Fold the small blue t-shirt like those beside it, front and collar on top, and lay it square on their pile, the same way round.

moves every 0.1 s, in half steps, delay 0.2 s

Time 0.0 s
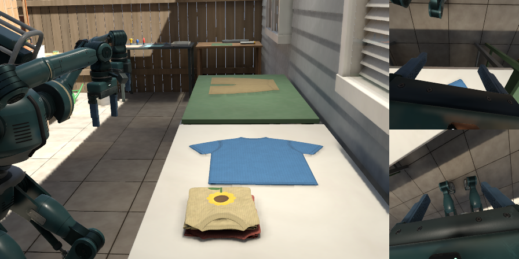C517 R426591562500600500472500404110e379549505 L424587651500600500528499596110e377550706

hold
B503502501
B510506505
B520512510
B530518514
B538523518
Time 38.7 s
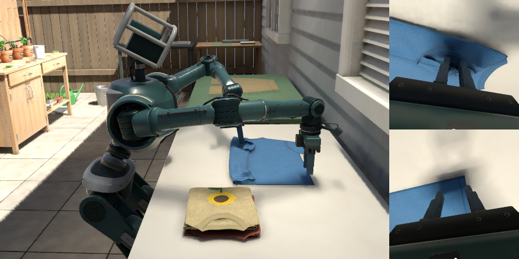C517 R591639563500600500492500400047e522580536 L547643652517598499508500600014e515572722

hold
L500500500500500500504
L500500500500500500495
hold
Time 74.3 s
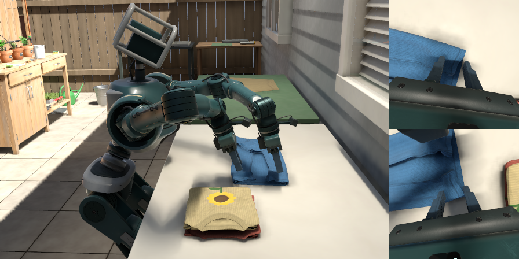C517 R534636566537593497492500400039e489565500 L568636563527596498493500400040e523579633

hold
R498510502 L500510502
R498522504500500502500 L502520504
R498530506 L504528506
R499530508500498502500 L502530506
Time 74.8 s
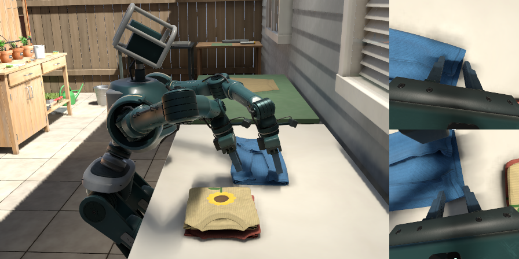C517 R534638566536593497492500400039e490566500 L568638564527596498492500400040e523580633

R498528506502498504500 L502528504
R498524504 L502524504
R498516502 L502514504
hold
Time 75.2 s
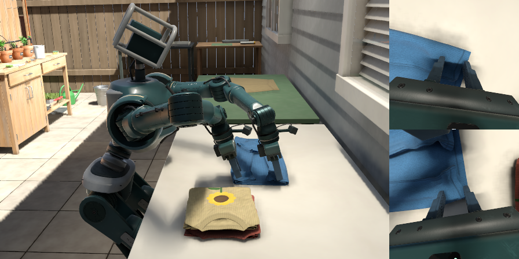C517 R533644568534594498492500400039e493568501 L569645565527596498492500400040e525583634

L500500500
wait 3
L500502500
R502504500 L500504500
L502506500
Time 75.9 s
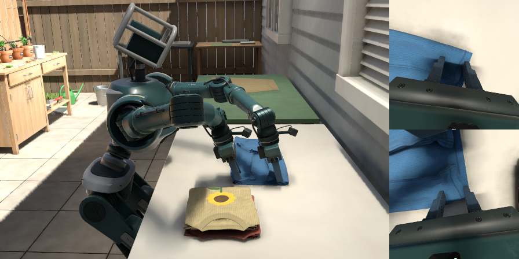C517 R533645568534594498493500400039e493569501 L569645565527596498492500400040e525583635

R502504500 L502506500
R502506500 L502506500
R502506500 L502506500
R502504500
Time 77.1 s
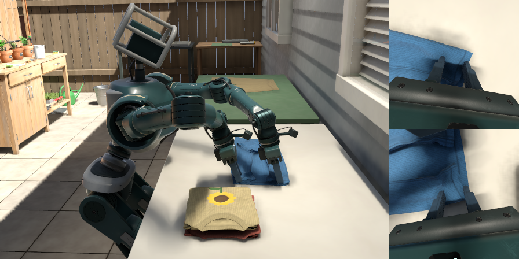C517 R534647568535594498493500400033e495570502 L570646565527596498492500400034e525584634

R502504504500500502495 L502506504502500500494
R502504506 L502506506
R502504506500500500494 L500506506500502500494
R502504504 L500506506
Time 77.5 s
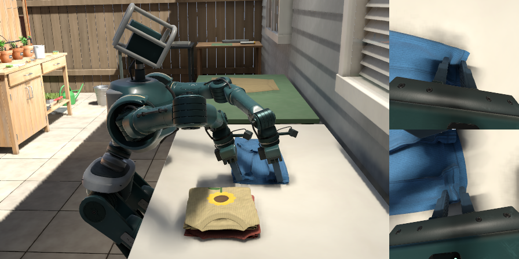C517 R534647569534594498492500400022e496570503 L570646566528596498492500400022e525584635

R502506504500500500494 L502508504500500500493
L502506504
R500506504500500502496 L500506506500500502497
R500506506 L502508506
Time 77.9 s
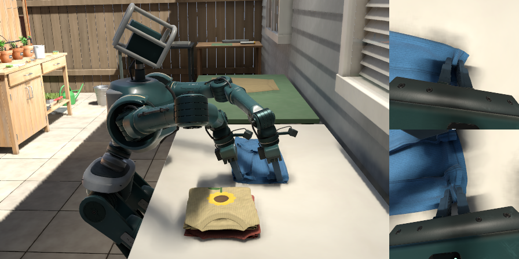C517 R535647570535594497492500400011e497569503 L570646567528596498492500400011e526583637

L502506506
R502506504 L502506506
R502506504 L502508506
hold
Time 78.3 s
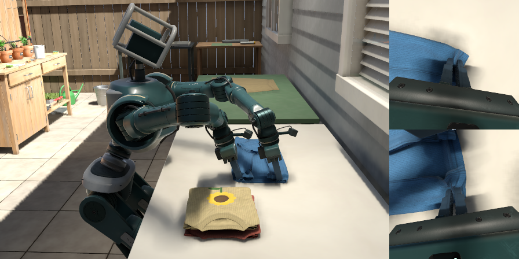C517 R535647571534594497492500400007e498569504 L570646568527596497492500400008e527583638

L500506502
hold
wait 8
R499494508 L501496508
R501482514 L501484514502498502500
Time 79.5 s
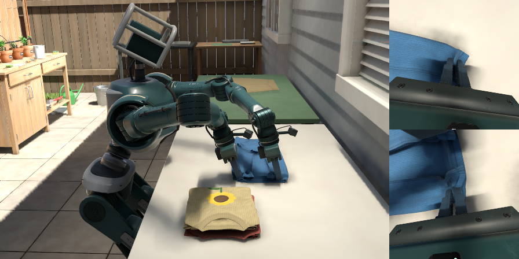C517 R535647571534594497492500400007e498569505 L570646568527596497492500400008e527583638

R503474516 L503476518502498502500
R501470518 L501472518502500502500
R501468518 L501470518500500504500
R503468520 L501468520500500504500
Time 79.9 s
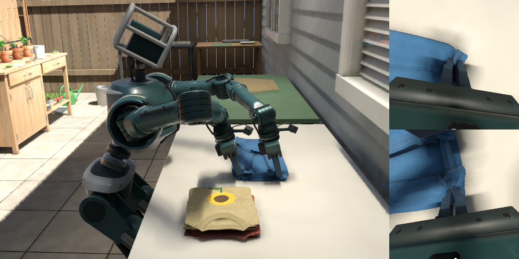C517 R535643574534594497492500400007e499566507 L570643571526596499492501400008e528580641

R503468522 L501470522502500504500
R502468524 L502470524
R500466526 L502468526500500504500
R500464528 L502466528500500504500
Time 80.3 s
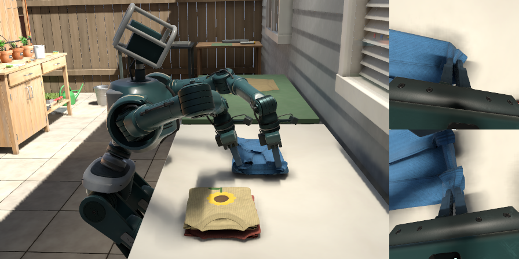C517 R535636579534594497492500400007e500562511 L570636576523597499492501400008e529575646

R502464530e506474526 L502466530502500504500
R502466530e504472524 L502466530502500504500
R502466530 L502466530500500504500
R502468530 L500468530500500504500
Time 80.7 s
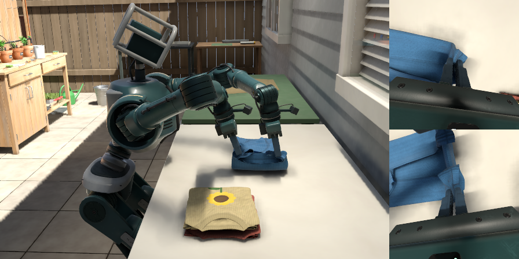C517 R536628585534594497493500400007e502557516 L571628582521598499492501400008e530571652

R502470530 L502470530500500504500
R502470530 L502470530502500504500
R502472532 L502472530502500504500
R502472534502500500500 L502472532500500504500
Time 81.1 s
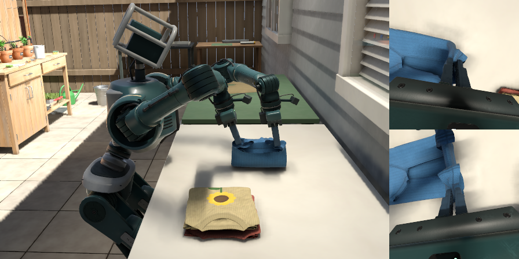C517 R536621592534594497492500400007e503553522 L571621589518598499492500400008e530567658

R502472532 L504472534500500504500
R502474530 L502474530502500504500
R501486518 L501484518
R500496506
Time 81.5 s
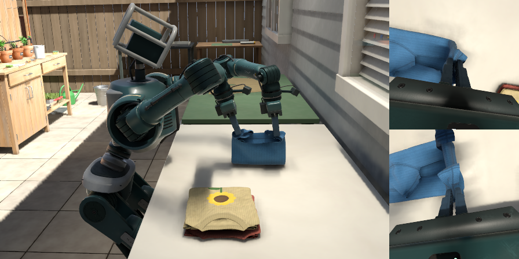C517 R536615599534594498492500400007e505550528 L571615596515599499492501400008e530565664

hold
hold
hold
hold
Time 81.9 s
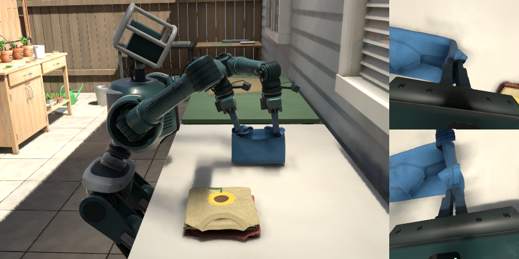C517 R536613600534594498492500400007e505550529 L571613598514599500492501400008e530564665

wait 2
B500504500
B500511500
B500518501
B499524501
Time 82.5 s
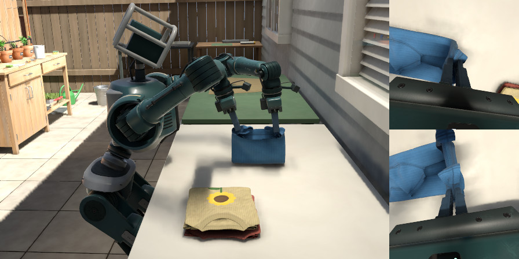C517 R536614601534594498492501400007e505550531 L571614598514599500492501400008e530565666

B499529501
B500532501
B500532501
B499530500
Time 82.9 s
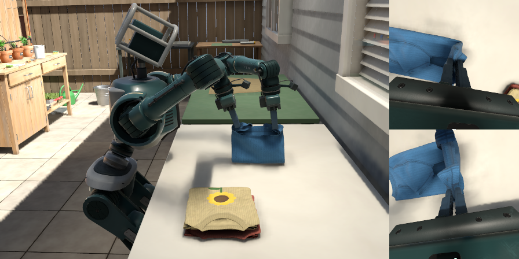C517 R537614613534594498493500400007e506550543 L572613610514599500492501400008e531565679

B499527500
R500500500 B500522501
B500515501
B500508500
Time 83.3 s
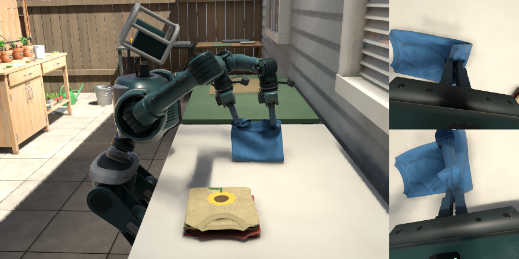C517 R538614627534594498493500400007e507550555 L573613624514599500493501400008e531565692

hold
hold
hold
hold
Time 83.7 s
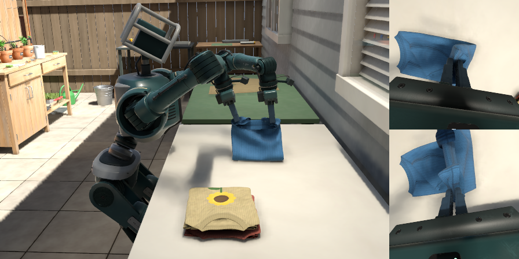C517 R538614630534594498493500400007e507550558 L573614627514599500493501400008e532565694

hold
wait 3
R501508512496500500500 L501510514496500502500
R504518526492502501500 L504518526490500503500
R506522532490502501500 L506522532488500505500
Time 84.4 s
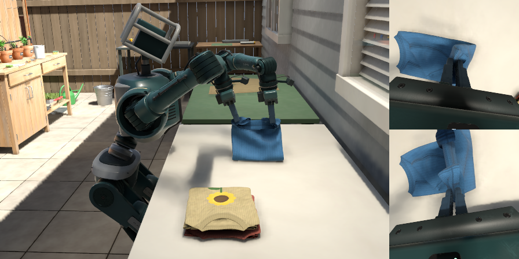C517 R538614630534594498493500400007e508549559 L573614627514599500493501400008e532565695

R504522528490500501500 L504522530490502505500
R502522528492500501500 L502522528492502503500
R504522530492500501500 L504522530492500503500
R504524528492500501500 L504522530492500503500
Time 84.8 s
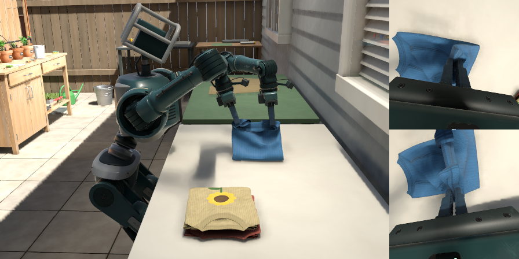C517 R539619636533594490492492401007e513550570 L574619634511599491492492401008e534569706

R504524526492500501500 L504522528492500503500
R504522526492500501500 L504524528492500503500
R504524526490500501500 L504524528492500503500
R504524526490500501500 L504524528492500503500
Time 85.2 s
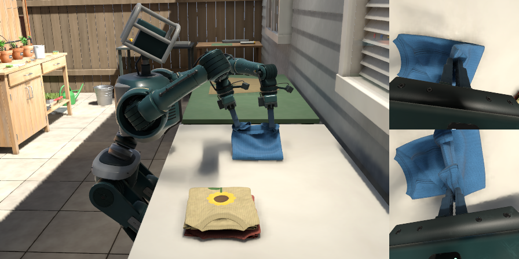C517 R540623642532594485492487401007e515551578 L575623640508599486492487401008e534571713

R502524526492500501500 L504524528490500503500
R502526526492500501500 L502524526490500503500
R504526526492500501500 L502524526492500503500
R504526526492500501500 L504526526492500503500
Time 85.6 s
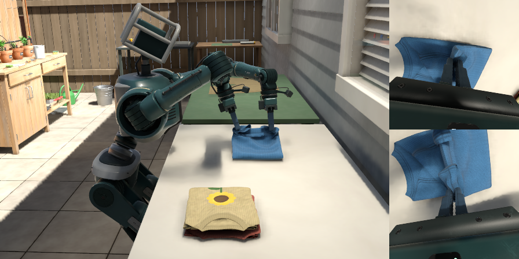C517 R541629648530593478492480402007e518554589 L576629646506598479492480402008e533576721

R502526524492500501500 L504528526492500503500
R502526524492500501500 L502526526492500501500
R503524522492500501500 L502524524492500501500
R501516514494500500500 L503514514
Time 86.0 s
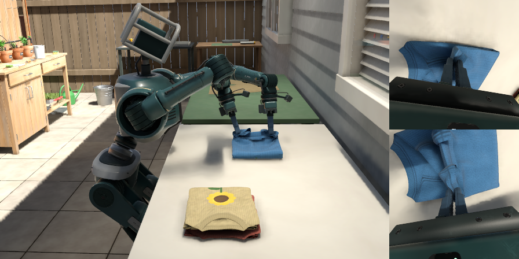C517 R542634653529592472492473404007e519558598 L577635652503596473493473404008e532581729

hold
hold
L500500500
hold
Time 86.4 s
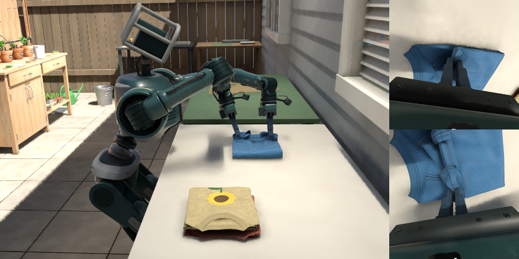C517 R542638656529590468492469405007e520561604 L577638655503595469493469405008e531584732

hold
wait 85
R500500504 L500500502498502500500
R501500508500500502500 L502502506
R501502508 L501502508
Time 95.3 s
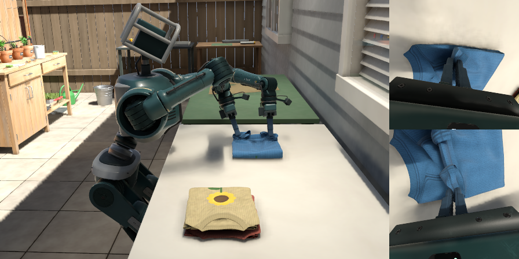C517 R542638656529590468492469405007e520561604 L577638655503595469493469405008e531584733

R502502506500500500503 L502502506500500500505
R502500506502500498500 L500500504
R500498504504500500521 L500500504502500498519
R500498502504500500500e496492496 L500498504504500498500
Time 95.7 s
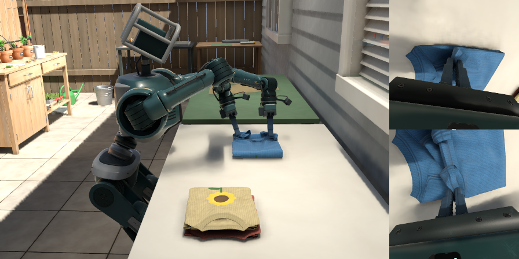C517 R543638658528591468493469405010e520561606 L577638656502595468492469405013e531584734

R500498502506500500535 L500498502506500500531
R500498504506500498500 L500498502508500501500
R502498502508500499532 L502498502508500499529
R500498502508500499500 L502498502508500499500
